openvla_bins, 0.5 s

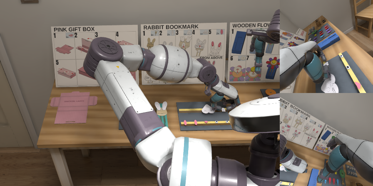R 469 -140 1254, 1 73 68, 17 -67 72, 119, tips 21 -14 152, 30 130 154, 6 130 155. L 382 76 1421, 2 73 68, -100 6 -4, 8, tips 24 -38 133, 26 -79 135, 9 -54 93. Base. Camera 1049, -1 -73 -68

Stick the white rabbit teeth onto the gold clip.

128 128 128 128 128 128 255 128 128 128 128 128 128 128 128 128 128 130 130 128 127 127 13 128 125 128 128 129 128 128 128 128 128 128 128
